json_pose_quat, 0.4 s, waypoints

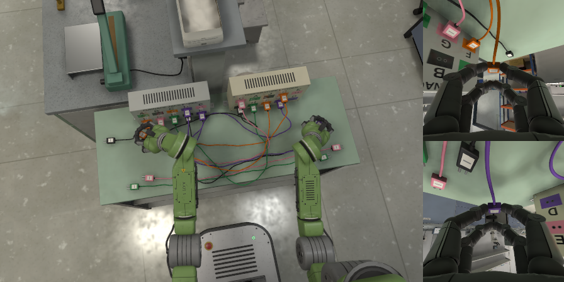R 554 -371 934, 49 -55 -68, 75 66 0, 18, tips 18 -15 146, 18 19 146, -18 4 146, -18 -7 146. L 611 282 983, 46 57 -69, -78 63 0, 18, tips 19 17 146, 18 -17 146, -18 -6 146, -18 5 146. Base. Camera 280 91 2014, 25 -4 -97, -17 -99 0
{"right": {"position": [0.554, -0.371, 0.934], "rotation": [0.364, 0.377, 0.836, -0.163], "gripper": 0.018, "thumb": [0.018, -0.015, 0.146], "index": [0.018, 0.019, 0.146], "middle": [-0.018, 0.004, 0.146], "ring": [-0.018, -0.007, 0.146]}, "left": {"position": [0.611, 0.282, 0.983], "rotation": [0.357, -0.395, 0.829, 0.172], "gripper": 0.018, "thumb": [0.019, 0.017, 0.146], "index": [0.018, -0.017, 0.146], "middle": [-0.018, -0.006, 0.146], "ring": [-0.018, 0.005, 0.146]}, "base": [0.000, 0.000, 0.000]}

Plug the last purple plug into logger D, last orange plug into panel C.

{"right": {"position": [0.580, -0.333, 0.934], "rotation": [0.389, 0.198, 0.896, -0.087], "gripper": 0.003, "thumb": [0.018, -0.004, 0.142], "index": [0.018, 0.003, 0.141], "middle": [-0.018, -0.011, 0.138], "ring": [-0.018, 0.008, 0.139]}, "left": {"position": [0.619, 0.208, 0.987], "rotation": [0.387, -0.204, 0.895, 0.091], "gripper": 0.004, "thumb": [0.019, 0.005, 0.141], "index": [0.018, -0.002, 0.140], "middle": [-0.018, 0.009, 0.139], "ring": [-0.018, -0.010, 0.138]}}
